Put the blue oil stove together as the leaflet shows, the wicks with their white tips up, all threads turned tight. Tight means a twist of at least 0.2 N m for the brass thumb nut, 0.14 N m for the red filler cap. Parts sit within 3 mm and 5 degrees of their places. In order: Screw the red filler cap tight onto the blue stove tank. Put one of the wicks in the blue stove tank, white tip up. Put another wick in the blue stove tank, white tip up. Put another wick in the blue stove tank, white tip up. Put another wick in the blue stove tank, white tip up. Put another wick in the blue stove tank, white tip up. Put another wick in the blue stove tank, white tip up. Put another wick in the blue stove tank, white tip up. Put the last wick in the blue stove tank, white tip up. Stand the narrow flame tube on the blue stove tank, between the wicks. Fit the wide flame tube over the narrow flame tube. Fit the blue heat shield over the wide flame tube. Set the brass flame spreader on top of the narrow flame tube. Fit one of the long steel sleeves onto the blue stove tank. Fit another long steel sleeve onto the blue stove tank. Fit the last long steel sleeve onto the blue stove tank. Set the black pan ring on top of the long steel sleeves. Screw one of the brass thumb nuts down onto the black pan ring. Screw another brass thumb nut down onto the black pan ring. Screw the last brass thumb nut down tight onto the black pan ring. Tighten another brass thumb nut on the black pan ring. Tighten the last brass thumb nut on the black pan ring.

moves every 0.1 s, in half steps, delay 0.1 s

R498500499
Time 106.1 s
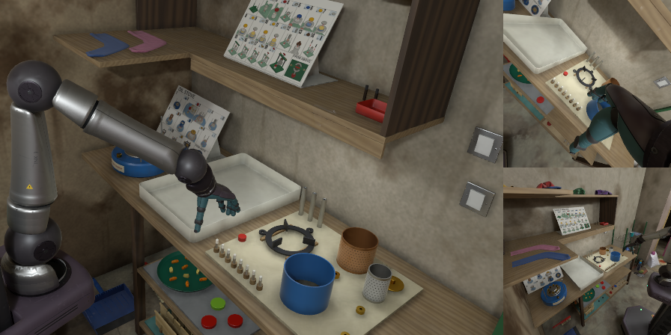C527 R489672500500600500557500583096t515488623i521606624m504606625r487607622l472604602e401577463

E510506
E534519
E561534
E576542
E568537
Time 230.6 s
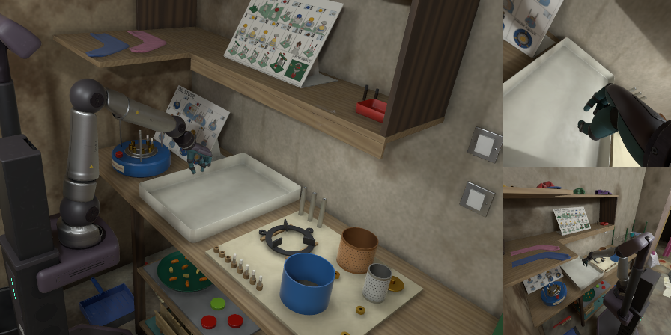C527 R469708630500600501580500560011t515528624i515565626m507543574r490540566l479539560e394614555

R567520374500530500500
R565520373500530500500
R563522373500530500500
R563522373499530499500
R560524373499528499500
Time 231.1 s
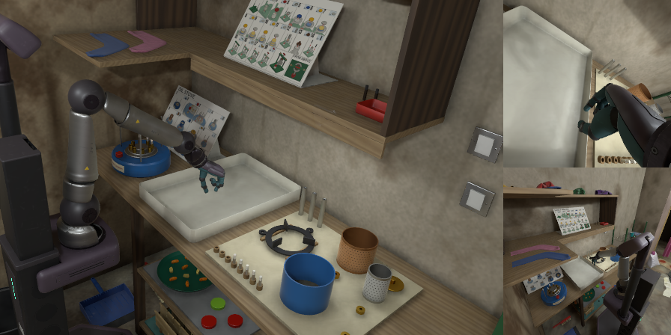C527 R484713603500600501592500540011t515528624i515565626m507543574r490540566l479539560e395614551

R560524370499528499500
R555526369500526500500
R554528370500526500500
R551530370500524500500
R550532369500524500500
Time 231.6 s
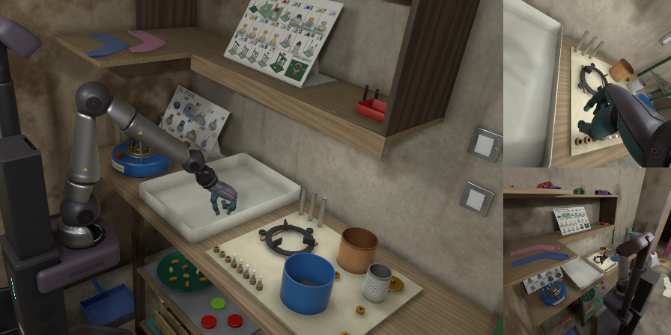C527 R496718576500600500598500521011t515528624i515565626m507543574r490540566l479539560e400615551

R545538371500522500500
R541542372499520499500
R532544394499516499500
R521544421499512499500
R511546456500508500500
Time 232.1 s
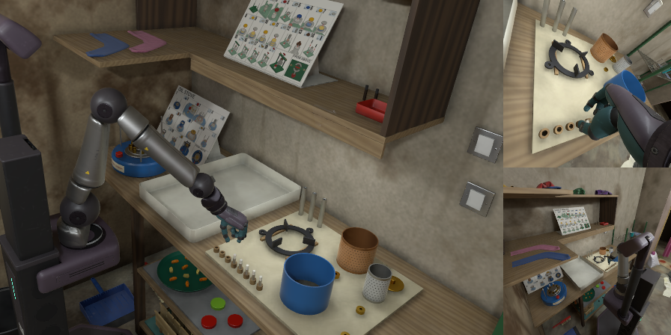C527 R506727549500600500600500505011t515528624i515565626m507543574r490540566l479539560e412617546

R503546479
R500534494
R499518499
hold
hold
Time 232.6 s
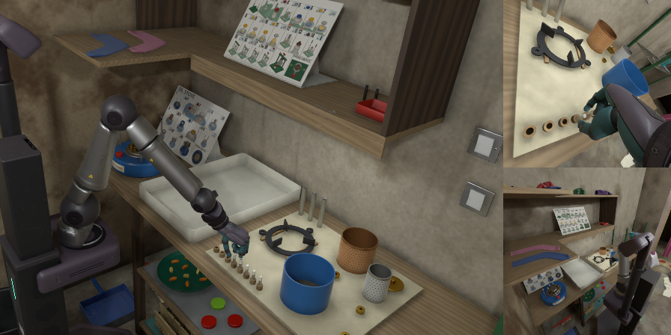C527 R508735543500600500600500501011t515528624i515565626m507543574r490540566l479539560e419620542

hold
hold
hold
R497500503
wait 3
R499500499t500503500i500495500
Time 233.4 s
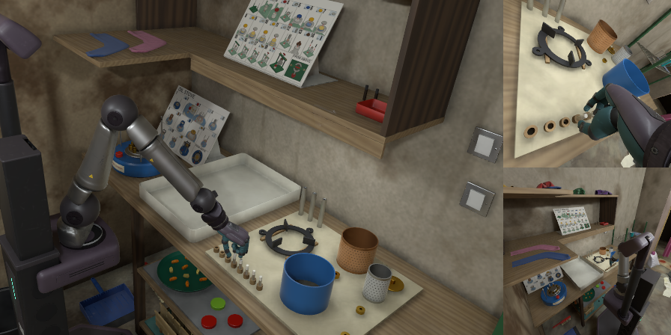C527 R508735544500600500600500502011t515528624i515565626m507543574r490540566l479539560e419620542

Rt500504500i500494500
Ri501494500
Rt500504501i501494500
Rt500503500i501494500
Rt499504500i500494500
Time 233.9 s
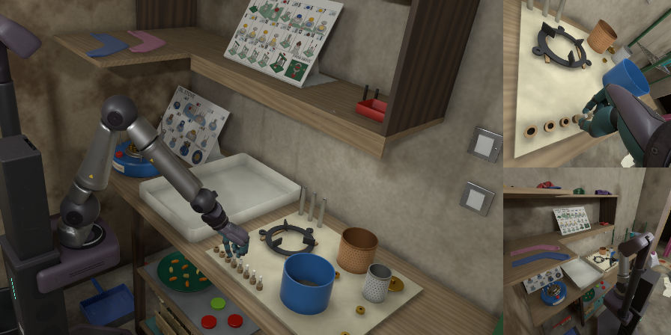C527 R508735544500600500600500502002t515533625i516557626m507543574r490540566l479539560e419620542

hold
Rt500505499i501494498
Rt502509497i502490496m500500497r500501498l500500498
Rt502512496i502490495r500500497l501500497
R499498499t502513496i502489496m500500497r500500497
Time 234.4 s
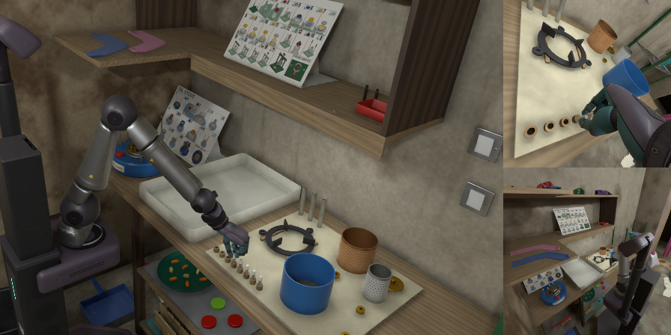C527 R508735544500600500600500502000t515535624i517554626m507543572r490540564l478539558e419620542

R499484499i502488496m500500497r500500497l501501497
R497464500t501511497m500500497r500500497
R496448510500498500500i501487495m500500497r500500497l500500498
R492440523500496500500m500500497r500500497l500500498
R485440552500492500500t502512496i502487495m500500497l500500498
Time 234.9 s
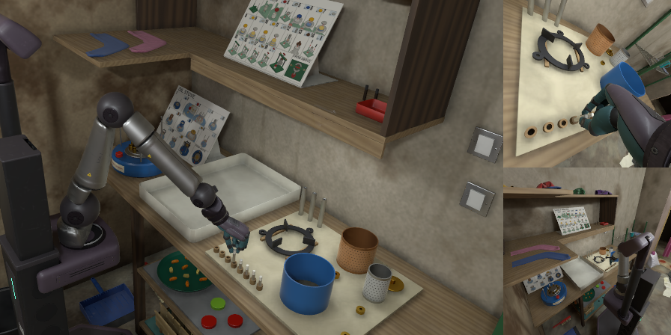C527 R507730544500600500600500502000t515535624i516554626m507543568r490540560l479540554e416618544

R477442582500488500500m500500497r500501498l500501498
R468448606500486500500
R461454619500484500500m500501498r499501498l500501499
R459462622500484500500
R456466622500482500500
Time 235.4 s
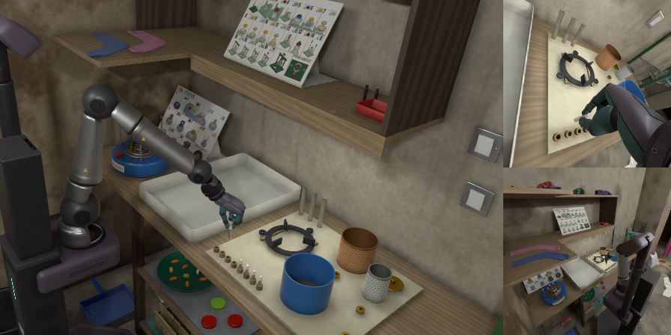C527 R502718564500600500599500511000t515535624i516554626m507544564r490541557l478541552e404615550

R451470621500480500500m500501499r500502499l500501499
R449472621500480500500
R446476621500478500500
R444478623501478501500
R443480621501478501500
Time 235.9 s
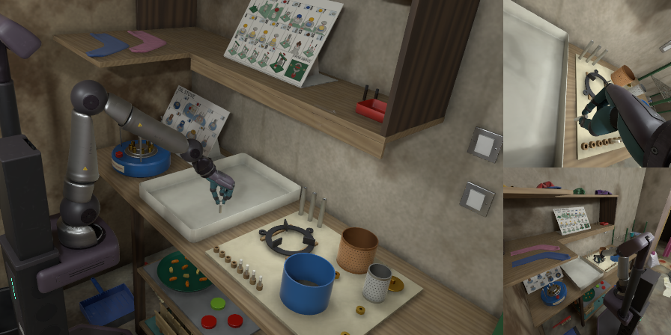C527 R491712590500600499597500526000t515535624i516554626m507545563r490543556l478542551e396614552

R440480619501478501500
R437480619500476500500
R436482617500476500500
R434484616500476500500
R433484615503476500500
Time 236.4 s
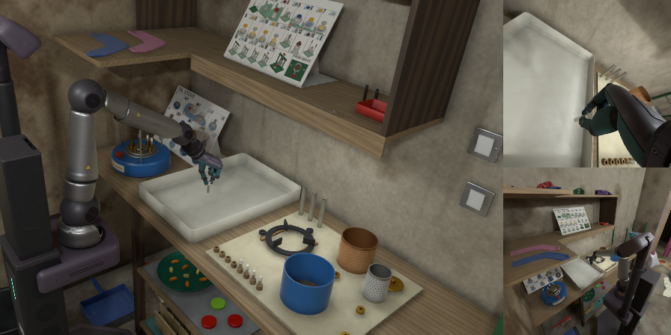C527 R478708616500600499591500542000t515535624i516554626m507545563r490543556l478542551e394614554

R430484615503476500500
R428486613501476501500
R427486612500476500500
R425488611500476500500
R424488609500476500500
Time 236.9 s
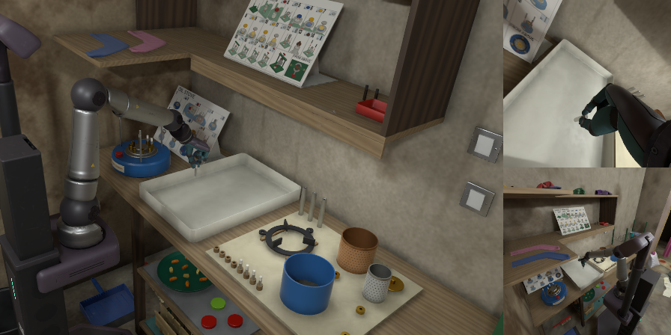C527 R463706641500600499582500557000t515535624i516554626m507545563r490543556l478542551e394615559

R421488607501476501500
R420490605501476501500
R418490604501476501500
R415492604501478499500
R415492601501478499500
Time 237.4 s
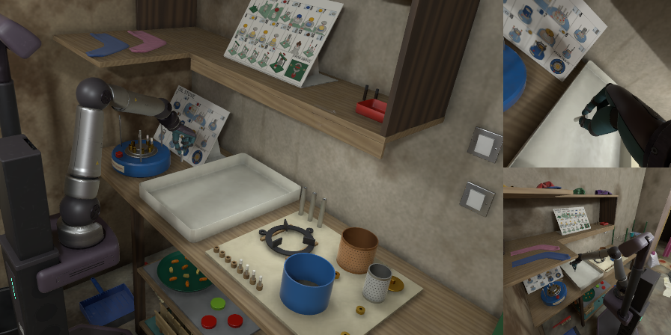C527 R446704665500600499570501571000t515535624i516554626m507545563r490543556l478542551e394618568

R412494601500478500500
R412494599501480501500
R408498597501480501500
R406500596503482500500
R405504592500482500500
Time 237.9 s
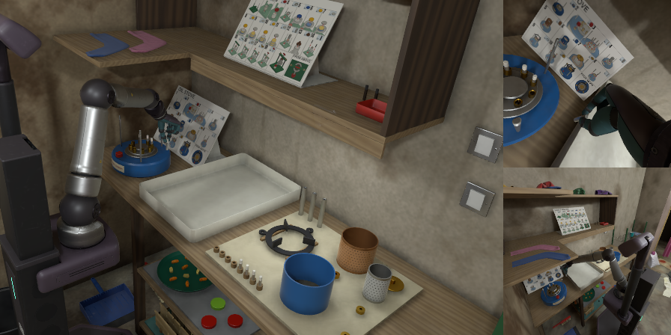C527 R427703687500600499559501581000t515535624i516554626m507545563r490543556l478542551e393622580

R403506590500484500500
R411514579500486500500
R424522566503488500500
R447530543
R471534522
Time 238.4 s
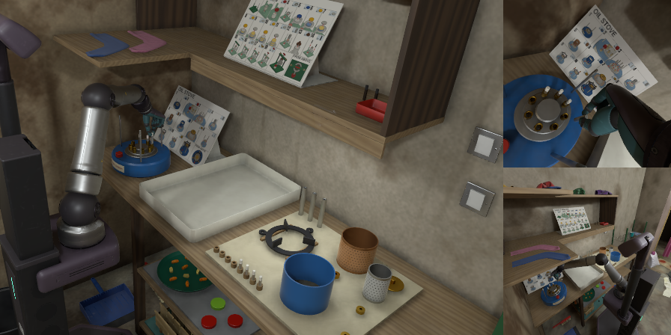C527 R409706705500600499549500587000t515535624i516554626m507545563r490543556l478542551e389630593

R489528506
hold
hold
hold
hold
hold
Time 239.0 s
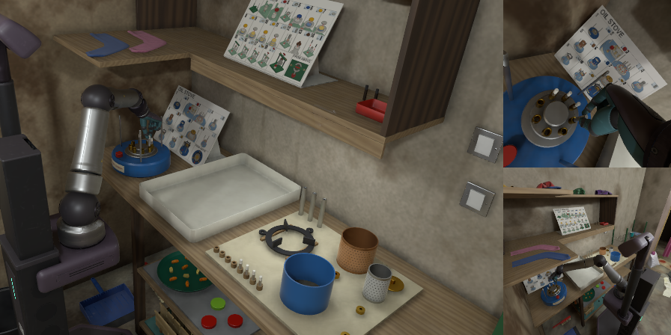C527 R406711707500600500549500587000t515535624i516554626m507545563r490543556l478542551e388632597

hold
R501496496
hold
hold
R501498496
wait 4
R500498500
R499500501
R499504501
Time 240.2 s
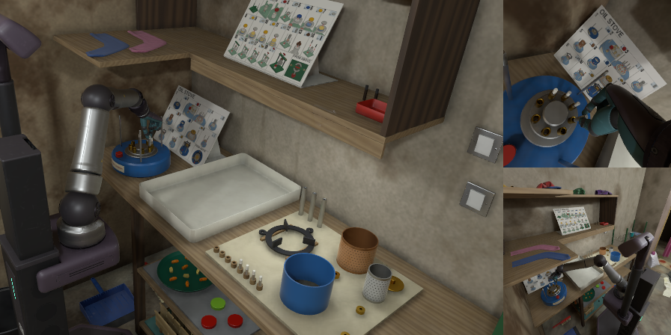C527 R407710707500600500549500587000t515535624i516554626m507545563r490543556l478542551e388632596

R499508499
R500508497500498500500
R500510497
R500510497
R500510497
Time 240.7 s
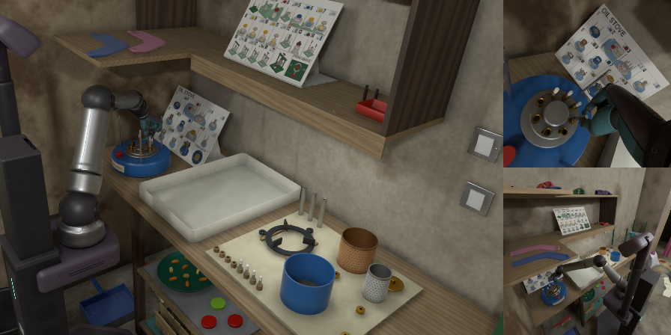C527 R406713707500600500548500588000t515535624i516554626m507545563r490543556l478542551e388633597

R500510497
R500510497
R500510497
R500510497
R500510497
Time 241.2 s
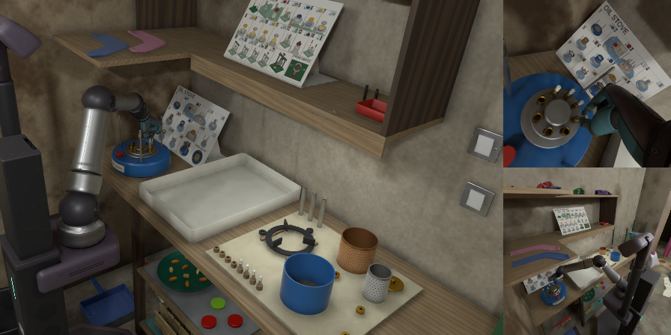C527 R406715707500600500548500588000t515535624i516554626m507545563r490543556l478542551e388634598

R500510497
R500510497
R500510497
hold
hold
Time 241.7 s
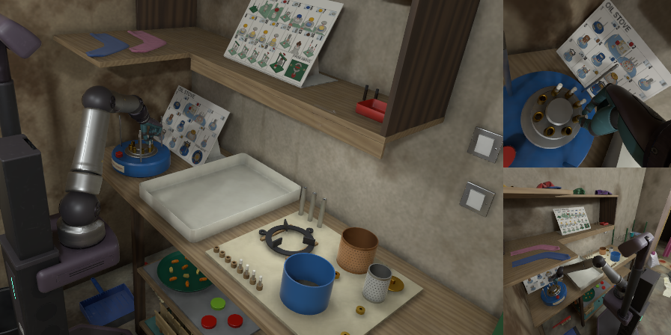C527 R406718707500600500548500588000t515535624i516554626m507545563r490543556l478542551e388634599

hold
Rt502511497i502490496
Rt501504499i501496499
Rt500499500i500501500
Rt500497500i499502500
Rt500495500i499504500
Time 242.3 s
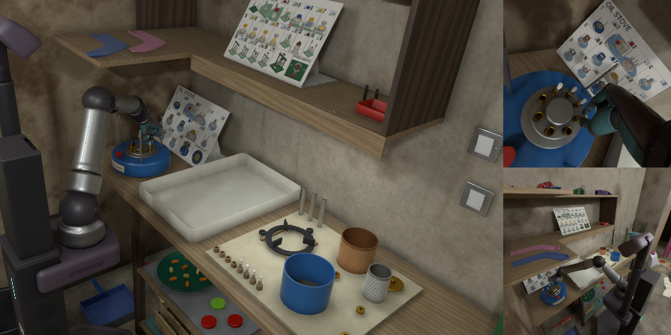C527 R406718707500600500548500588001t515535624i517555626m507545563r490543556l478542551e388634599

Rt500491500i499511499m500498503r500499504l500499503
Rt500494500i499510499m500499504
Rt500499500i500506500m500499507r500498507l501498505
R500496497i500501500l500499503
R501482496m500500503r500501503l500500503
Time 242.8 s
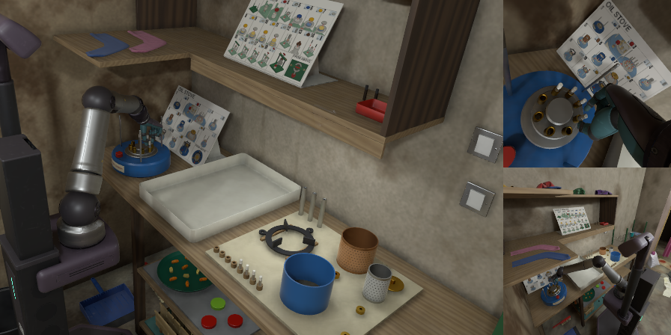C527 R406718707500600500548500588013t515527625i515566625m507544567r490541560l478540554e388634599

R504466493500502500500m500500502r500500502l500500502
R517456478500504500500m500500502r500500502
R535460456500506500500r500499502l501500501
R556468430500510500500m499500502l501500501
R573478409500512500500m499500502
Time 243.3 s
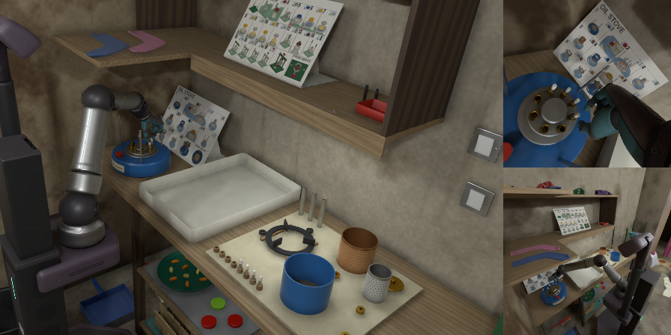C527 R409712704500600500550500587011t515528625i516565625m507543572r490541565l478540558e389631595

R583486395500516500500m500500502l500499501
R584490387500518500500
R583496386500518500500
R583498386500518500500
R583500386500520500500
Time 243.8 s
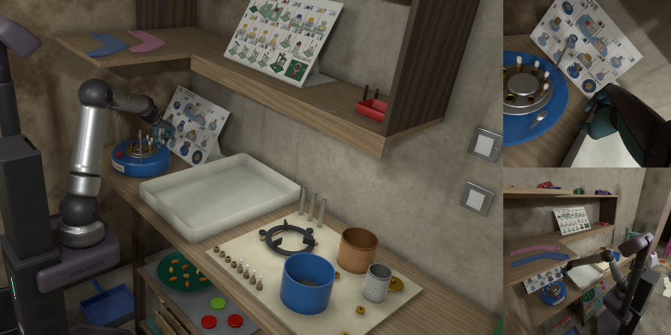C527 R426709683500600500559500581011t515528625i516565625m507543574r490540566l478539559e391622580

R581502385500522500500
R579504385500522500500
R580504383499522499500
R577504383499522499500
R578506382499524501500
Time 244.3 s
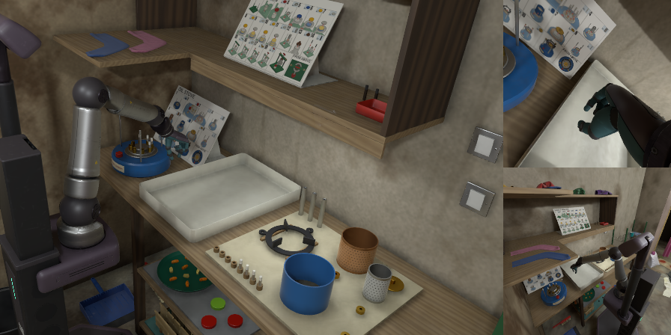C527 R443710659500600501571500571011t515528625i516565625m507543574r490540566l478539559e392617567

R576508382499524501500
R576508382500524500500
R574508381500524500500
R574508381500524500500
R574510381500524500500
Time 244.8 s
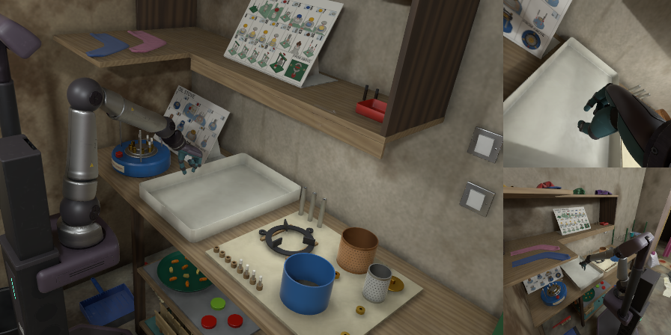C527 R460712634500600500582500557011t515528625i516565625m507543574r490540566l478539559e392615557

R573510379499524499500
R571512378499524499500
R570512380500524500500
R570514380500524500500
R570512380500524500500
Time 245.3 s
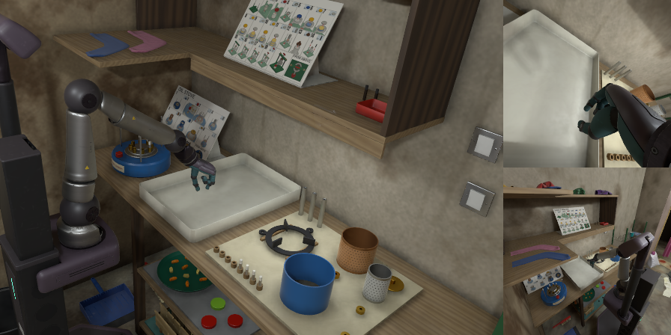C527 R475715609500600500591500541011t515528625i516565625m507543574r490540566l478539559e392614552

R568514378499524499500
R567514377499524499500
R567516377499522499500
R565518375500522500500
R565518375500520500500
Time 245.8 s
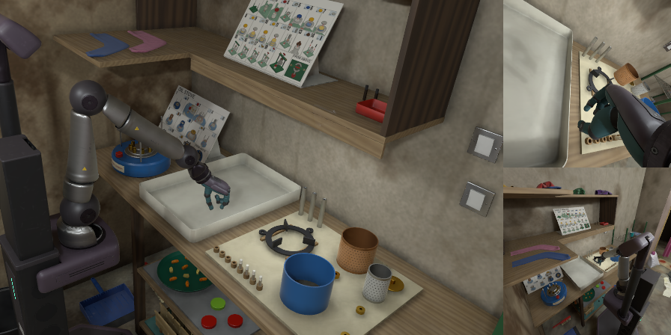C527 R490718583500600500597500525011t515528625i516565625m507543574r490540566l478539559e396614551

R563520376500520500500
R561522377500518500500
R560526376500518500500
R556530377499516499500
R553534380499516499500
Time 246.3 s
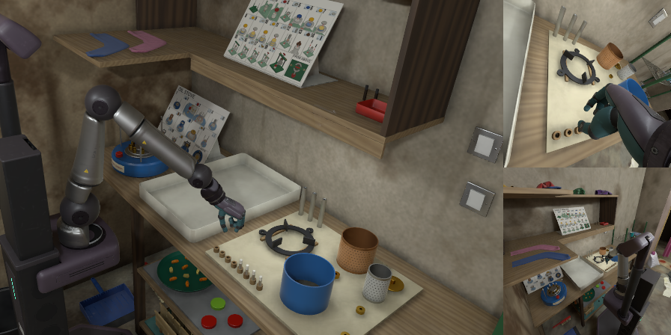C527 R504722557499600500599501511011t515528625i516565625m507543574r490540566l478539559e408616548

R543538403500512497500
R530542429501510499500
R514544461
R505544483
R500534494
